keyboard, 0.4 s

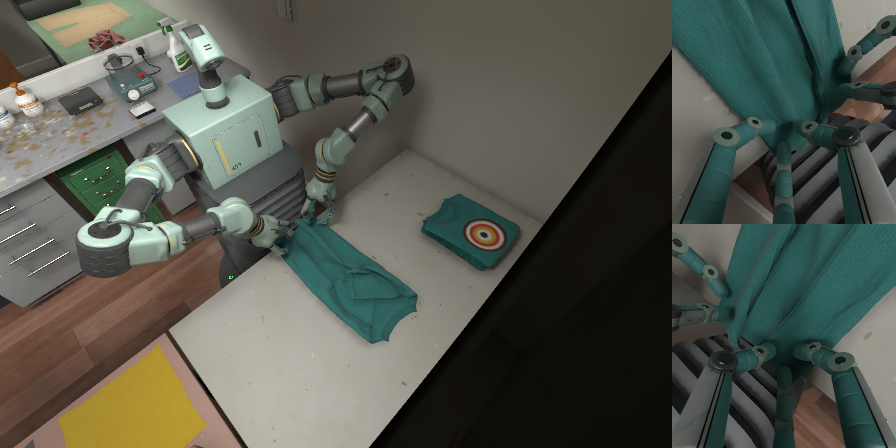R -210 865 621, 32 90 30, -66 44 -61, 26, tips 0 -20 147, 16 11 147, -20 12 148. L -122 862 702, -31 90 -30, -65 -43 -62, 24, tips 0 21 146, 17 -10 147, -18 -10 147. Base. Camera 901, -4 78 62, 100 6 0

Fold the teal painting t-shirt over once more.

R> d22 r18 s28 k2 j1 z26 thumb 0 -6 0 index 4 2 -1 middle -3 2 -1 L> d26 r18 s22 i2 l3 z27 thumb 0 4 0 index 4 -2 0 middle -4 -2 0
